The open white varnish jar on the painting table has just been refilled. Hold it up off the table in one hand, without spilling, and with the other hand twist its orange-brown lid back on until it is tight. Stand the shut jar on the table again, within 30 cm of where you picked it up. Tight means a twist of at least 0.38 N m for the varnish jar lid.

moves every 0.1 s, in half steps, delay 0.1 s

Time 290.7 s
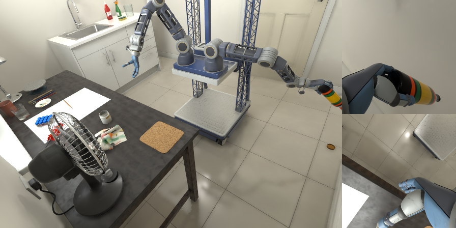C540 R402643547430538439540591511080t513490603i518589604m503589605r489589602e464557627 L739713520569569478434573520056t513494605i518426606m503425605r489428602e633645530

L516506512500496497500
hold
hold
hold
hold
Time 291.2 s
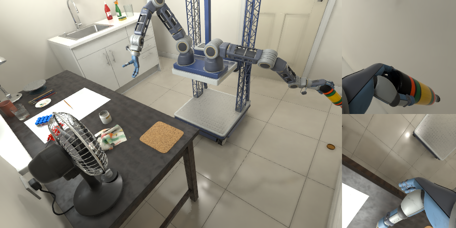C540 R402643547430538439540591511080t513490603i518589604m503589605r489589602e464557627 L742715522570568480434573518056t513494605i518426606m503425605r489428602e634647532

L501496501500500497500
R499498501
hold
hold
hold
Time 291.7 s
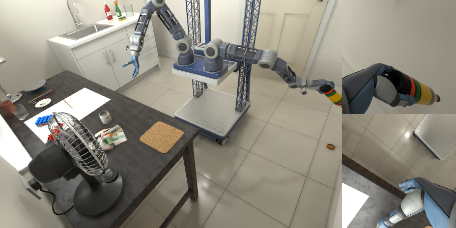C540 R402643547430538439540591510080t513490603i518589604m503589605r489589602e463557627 L742715522571568480435573518056t513494605i518426606m503425605r489428602e634647532

R500500503 L499498501
R500506503 L499504501
R500512503e500514500 L499512501e499516499
R501520501e501524501 L500518503e499524499
R500526503e501532501 L501524501e500528497
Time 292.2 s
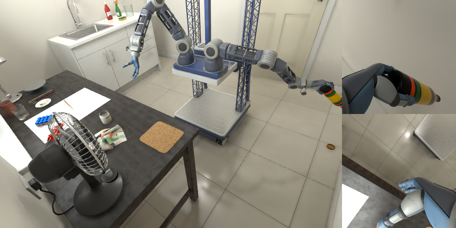C540 R402645548430538439541591511080t513490603i518589604m503589605r489589602e463560627 L742717522571568480435573518056t513494605i518426606m503425605r489428602e634650532

R499530501e501534501 L500528500e499534499
R500538500e500540500 L499538501e500540500
R501546501e499542499 L500544500e500546500
R500552503e496544496 L501548501e500552503
R500546503e497542497 L500546503e499548501
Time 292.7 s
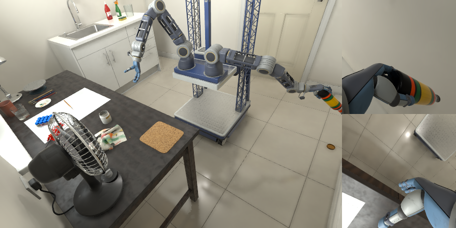C540 R402656548430538439540591510080t513490603i518589604m503589605r489589602e463570627 L742728522571568480435573518056t513494605i518426606m503425605r489428602e634662532

R501540501e500540500 L500540503e500542500
R500540500e500540500 L500538500e500542500
R499540501e500542500 L500538500e500542500
R500540503e500542500 L499538501e499542499
R501536501e501540501 L499536501e499538499
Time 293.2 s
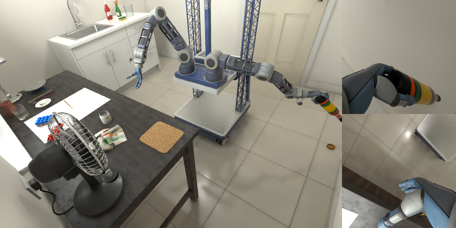C540 R402668548430538439541591510080t513490603i518589604m503589605r489589602e463582626 L742740522571568480435573518056t512494605i518426606m503425605r489428602e634674533

R500538500e500540500 L500538500e500540500
R499538501e500540500 L501536501e500540500
R500540503e500540500 L500538503e500542500
R501538501e500540500 L499538501e499542499
R501538501e500540500 L500538500e499540499
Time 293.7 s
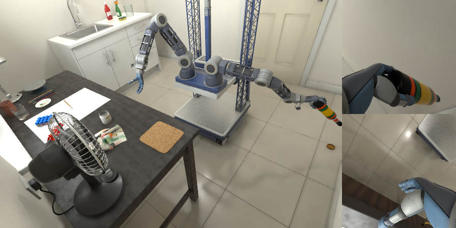C540 R402680548430538439540591510080t513490603i518589604m503589605r489589602e463593626 L742751522571568480435573518056t512494605i518426606m503425605r489428602e634685533

R499538501e500540500 L500534500e500538500
R499538501e501540501 L500534500e500538500
R501540501e500542500 L499538501t501458489i499520498r501504499e500542500
R501540501e500540500 L500540503e499544499
R501538501e500540500 L501538501r501503500e500542500
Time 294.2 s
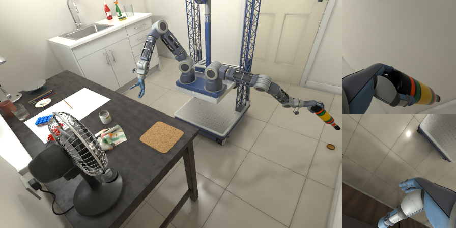C540 R402691548430538439540591511080t513490603i518589604m503589605r489589602e463604626 L742762522571568480435573518056t512494605i518427606m503425605r489428602e634696533

R500536500e501540501 L500534500e500538500
R499540501e500542500 L500538500e499540499
R500540503e501542501 L500538500r501505500e499542499
R501540501e501542501 L499540501e499542499
R500540500e500542500 L499538501e500542500
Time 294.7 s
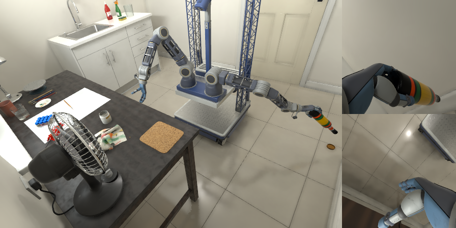C540 R402702548430538439540591510080t513490603i518589604m503589605r489589602e463615627 L742773522571568480435573518056t512494605i518427606m503425605r489428602e634707532

R499540501e500542500 L500540500e500544500
R500540503e500542500 L501538501e500544500
R501540501e500542500 L500538503e500542500
R501540501e500542500 L499540501e500542500
R500542500e500542500 L500540500e500544500
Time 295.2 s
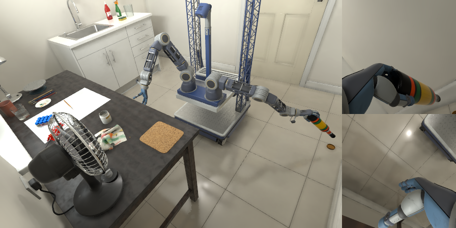C540 R402713548430538439540591510080t513490603i518589604m503589605r489589602e463627627 L742785522571568480435573518056t512494605i518427606m503425605r489428602e634719533

R499540501e500542500 L500538500e499542499
R499540501e500542500 L500538500e499542499
R501540501e500542500 L500540500e500542500
R501540501e500542500 L499538501e500542500
R500538500e501540501 L499534501e499538499
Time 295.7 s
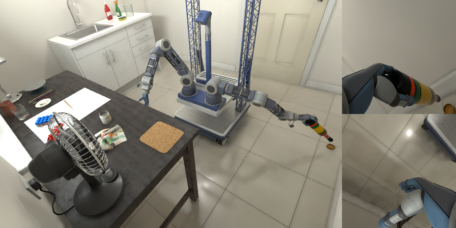C540 R402725548430538439540591510080t513490603i518589604m503589605r489589602e463638627 L742797522571568480435573518056t512494605i518427606m503425605r489428602e634730533

R499532501e502540504 L500530500e500536497
R500526503e503538506 L500526500e500530497
R500520503e503526503 L500518500e500522497
R500512500e500514500 L500510500t503458489r501504499e500516500
Re499506499 Le500510500
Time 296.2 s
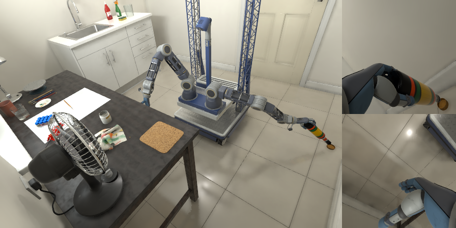C540 R402732548430538439540591511080t513490603i518589604m503589605r489589602e463646627 L742804522571568480435573518056t512494605i518427606m503425605r489428602e634737532

hold
R501500501 Lr501502500
hold
hold
L515506508498500496500r501505500
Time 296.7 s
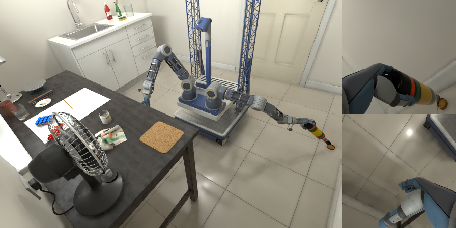C540 R402733548430538439540591510080t513490603i518589604m503589605r489589602e463647627 L742804522571568480435573518056t512494605i518427606m503425605r490427602e634737532

L529514516498500493500
L533524511498500493500
L530530497498500493500
L522536493497500494500
L515536495498500496500
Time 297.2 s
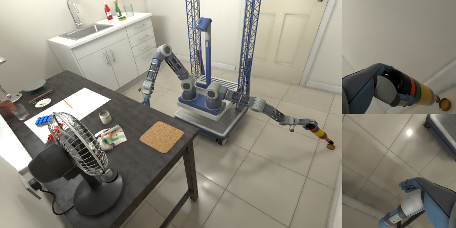C540 R402733548430538439540591510080t513490603i518589604m503589605r489589602e463647627 L749811523573565479438576518056t512494605i518427606m503425605r490428602e636752543

L508532500i498520498r500503500
L503526500
L500518500
L500514500
L500510500
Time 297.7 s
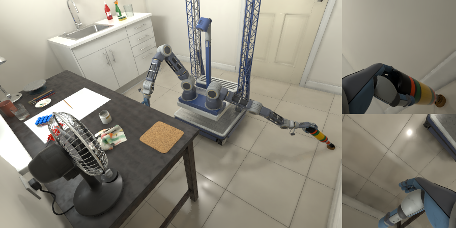C540 R402733548430538439540591510080t513490603i518589604m503589605r489589602e463647627 L751818523574564479439577517056t512494605i517427606m503425605r489428602e635764552

L499508501499500499500
hold
L499502501
hold
hold
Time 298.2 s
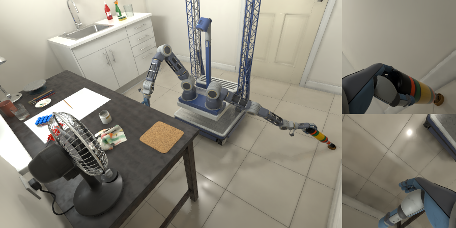C540 R402733548430538439540591510080t513490603i518589604m503589605r489589602e463647627 L751820523575563479439578517056t513494605i517426606m503424605r489428602e635767554

L496498502
L487496502
L478492504500500503500
L471488506502500504500
L462488509502502504500
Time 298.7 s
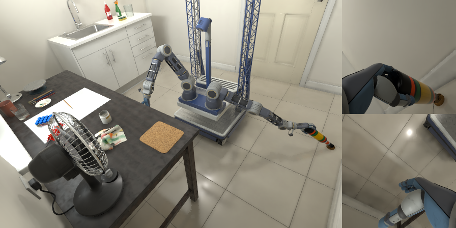C540 R402733548430538439540591510080t513490603i518589604m503589605r489589602e463647627 L747819524574564479439577517056t513494605i517426606m503425605r489428602e635757543

L452488511502502504500
L443488513502502504500
L437490513500502506500
L437490516500502506500e479456454
L436490517502502504500e478462459
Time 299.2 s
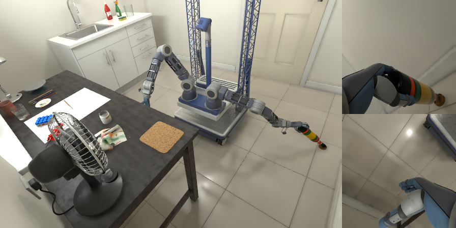C540 R402733548430538439540591510080t513490603i518589604m503589605r489589602e463647627 L732816526571567478436574519056t513494605i517426606m503425605r489428602e631743530

L436490517502502504500e478462464
L437490516502500504500e482464470
L437490516502502504500e482468473
L437490516502502504500e482476473
L437488516502502504500
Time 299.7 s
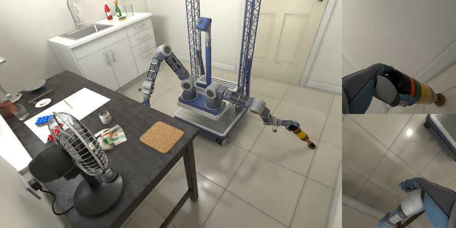C540 R402733548430538439540591510080t513490603i518589604m503589605r489589602e463647627 L714814531568570478433571521056t513494605i517426606m503425605r489428602e626735521

L437490516502502504500
L439490517502502504500
L437490516502502504500
L436490517500502506500
L436490517500502506500
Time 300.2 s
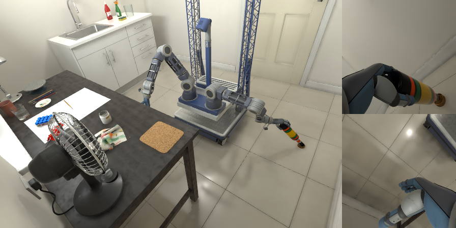C540 R402733548430538439540591510080t513490603i518589604m503589605r489589602e464647627 L697812535564574478430568524056t513494605i517426606m503425605r489428602e622729516

L437490519502502504500r501504499
L437490519502502504500
L437492519502502504500
L439492517502502504500t502458489r501502500
L446492515502502504500
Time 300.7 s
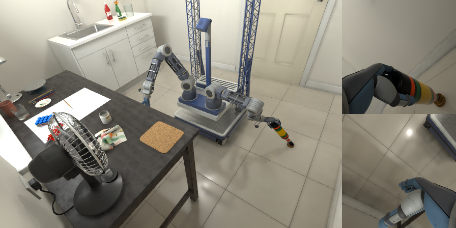C540 R402733548430538439540591510080t513490603i518589604m503589605r489589602e464647627 L679810539560577478427564526056t513494605i517426606m503425605r489428602e618727512

L453492514
L464494510500502503500r501504500
L473494508
L483496506501500501500
L487498505
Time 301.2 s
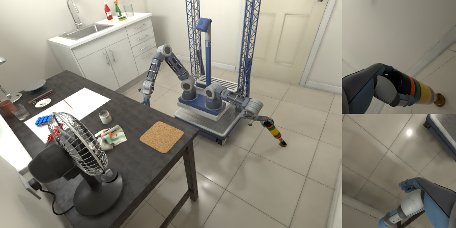C540 R402733548430538439540591510080t513490603i518589604m503589605r489589602e464647627 L668809542557579478426562528056t512494605i517426606m503425605r489428602e617727511

hold
hold
hold
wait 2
L500500500
hold
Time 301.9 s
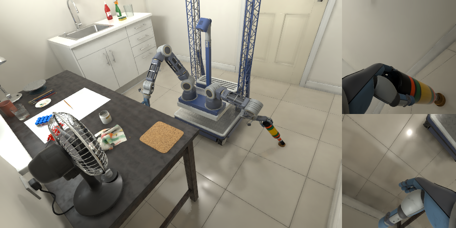C540 R402733548430538439540591510080t513490603i518589604m503589605r489589602e464647627 L667809543557579478426561528056t513494605i517426606m503425605r489428602e617727511

hold
hold
L500484497
L501468496499502501500
L503450494500504500500
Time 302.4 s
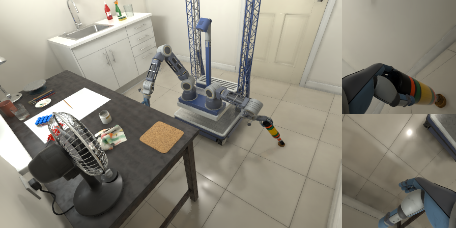C540 R402733548430538439540591510080t513490603i518589604m503589605r489589602e464647627 L667806542557579478426561528056t512494605i517426606m503425605r489428602e616724510

L501438493500504500500
L501416484500506500500
L499402472499510499500
L491400459498514496500
L483404450498516496500
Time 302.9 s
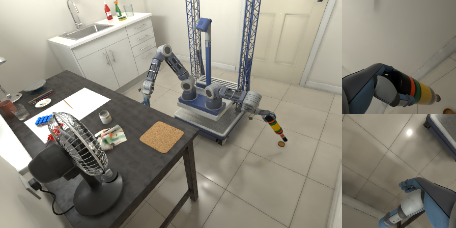C540 R402733548430538439540591510080t513490603i518589604m503589605r489589602e464647627 L667784536555579474428561534056t512494605i517426606m503425605r489428602e608703508

L477412442498520496500e439416493
L473418435498520496500e432424495
L470426429497522497500e431428499
L465430425496524496500
L461436424496524496500
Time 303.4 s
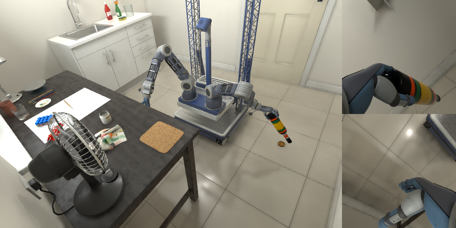C540 R402733548430538439540591511080t513490603i518589604m503589605r489589602e463647627 L659763517550577462438563546056t512494605i517426606m503425605r489428602e590681508

L460438423497524494500
L460440423496524496500
L457440423494524495500t501458490
L454440423494526495500
L454442423494526495500e446458527
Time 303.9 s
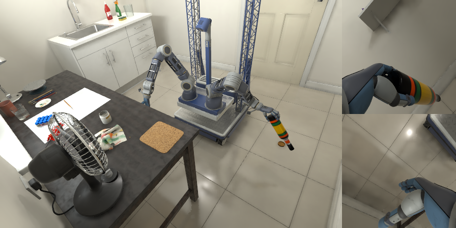C540 R402733548430538439540591511080t513490603i518589604m503589605r489589602e463647627 L647747495543574449452567557056t512494605i517427606m503425605r489428602e573666514

L454440426493526496500e452462529
L451438429493526496500e456460536
L453432433493524496500e462458541
L452430434493524496500e467460545
L450428439493524496500e471462550
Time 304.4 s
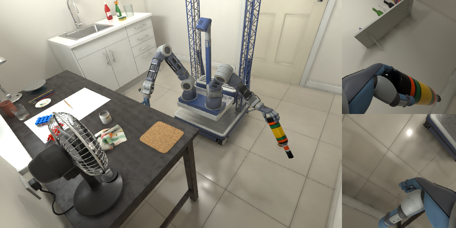C540 R402733548430538439540591510080t513490603i518589604m503589605r489589602e463647627 L634730474531570436469571563056t512494605i517427606m503425605r489428602e561655525

L449424446493524496500e477464552
L451418450491524498500
L451416456491524498500
L450414460491524498500
L450410466491522498500
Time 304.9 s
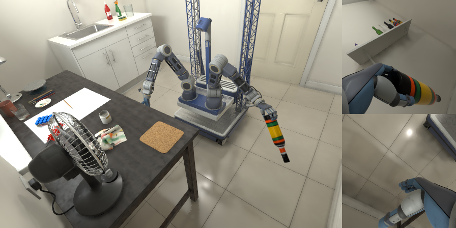C540 R402733548430538439540591510080t513490603i518589604m503589605r489589602e463647627 L619709460517566426485575564056t512495605i517427606m503425605r489428602e557645541

L449408470491520498500
L449408476490520499500
L447408481490522499500
R500496500 L446408486490522499500
R504486496 L444408490492520500500
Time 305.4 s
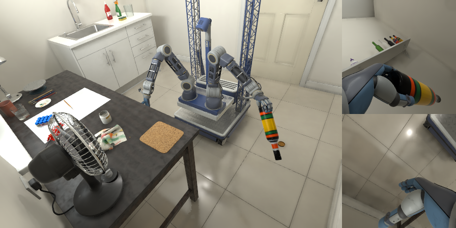C540 R402733548430538439540591510080t513490603i518589604m503589605r489589602e463647627 L604684453503560420498580560056t512495605i517427606m503425605r489428602e559638559

R508474491499498501500 L443408494492520500500
R511460488500496503500e508498515 L439408499492520500500
R512448484500496503500e507500520 L438410503490520502500
R515438478500494503500e509498517 L435414506490520502500
R519432474500494503500e508498515 L434416510492520500500t503458489
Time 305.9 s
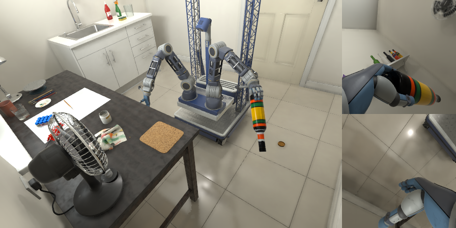C540 R405721543432537437538592512080t513490603i518589604m503589605r489589602e466646631 L587661452487555417508584554056t512495605i517427606m503425605r489428602e563636575

R519430474499494501500 L431420516492520500500
R517430475499494501500e502500510 L427422520490520502500
R519430474500494503500e498502509 L423428525492520503500
R519430474500494503500e500500503 L422432526492520503500
R519430474499494504500e507496495 L418438528493520502500
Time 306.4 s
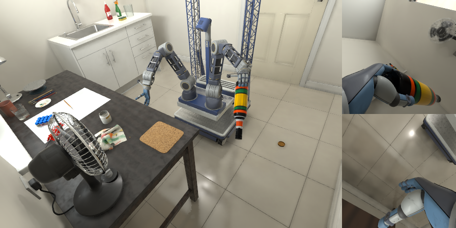C540 R410703536435536433536592514080t513490603i518589604m503589605r489589602e467646633 L566641457471550418516587547056t512494605i517427606m503425605r489428602e569637586

R519430474499494504500e505496491 L417444532493520502500
R520430472500494503500e493504493 L413450537492522503500
R520430472500494503500e487506491 L410456537493522505500
R517430472500494503500 L408462538494522503500
R518432471499494504500 L407466540494522503500
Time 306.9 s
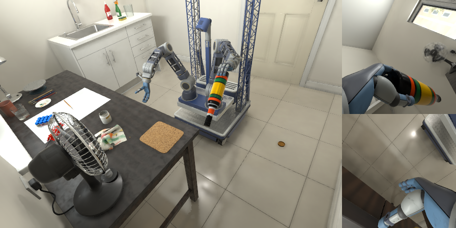C540 R415684528438534429532593516080t513490603i518589604m503589605r489589602e466646630 L540628466454545424523589539056t512494605i517427606m503425605r489428602e572638591

R521432471499494504500 L407472540493522505500
R521432471500494503500 L406478538493524505500
R520432469500494503500 L406484538494524503500
R520432469 L404490540494524503500
R521434468499496504500 L403496539496526504500
